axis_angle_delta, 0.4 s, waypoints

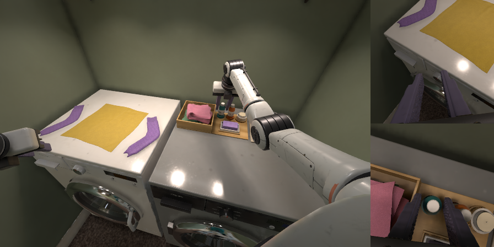R 662 -522 64, 31 -20 -93, -55 -84 0, 41. L 613 214 167, 67 0 -74, 1 -100 0, 32. Head -27 40. Camera 146 -39 523, 68 -35 -64, -46 -89 0

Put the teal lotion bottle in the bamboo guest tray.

right position: -2.1 1.6 5.2; rotation: 0.17 -0.27 -0.95 0.3
left position: 0.0 0.1 0.0
head: 0.8 -1.0
